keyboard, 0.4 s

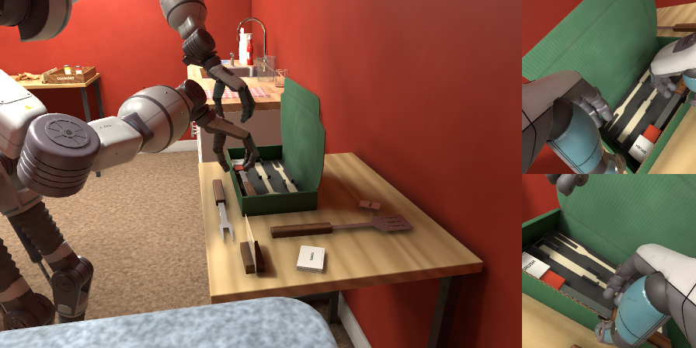R -79 431 1112, 7 100 2, 98 -7 19, 38, tips 21 28 153, 30 87 154, 6 87 155. L -97 320 1277, 0 100 0, -96 0 28, 57, tips 22 -19 153, 30 -97 154, 5 -96 155. Base. Camera 502, 0 38 92, 100 1 0

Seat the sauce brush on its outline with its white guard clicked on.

R> d16 f13 w4 L> x1
